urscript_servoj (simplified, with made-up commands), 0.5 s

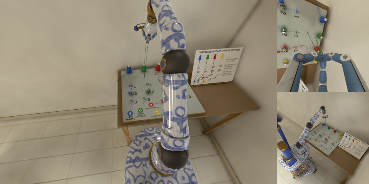R joints 6 37 14 37 -8 82 18, 694 3 1150, 42 4 -91, 88 -28 40, 0, tips 0 -6 135, 5 4 135, -6 4 135. Torso joints 439. Base. Head -6 51. Camera 15 142 1457, 62 -7 -78, -11 -99 0
servoj([0.1008, 0.6422, 0.2388, 0.6385, -0.1329, 1.4358, 0.3224])
rq_move(255)
set_thumb([0.000, -0.006, 0.135])
set_index([0.005, 0.004, 0.135])
set_middle([-0.006, 0.004, 0.135])
set_torso([0.439])
set_base([0.000, 0.000, 0.0000])
set_head([-0.1133, 0.8974])

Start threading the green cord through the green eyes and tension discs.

servoj([0.1182, 0.6095, 0.2416, 0.7029, -0.1243, 1.4060, 0.3171])
set_thumb([0.000, 0.001, 0.130])
set_index([-0.003, -0.002, 0.129])
set_middle([0.002, -0.001, 0.129])
set_head([-0.1115, 0.8973])
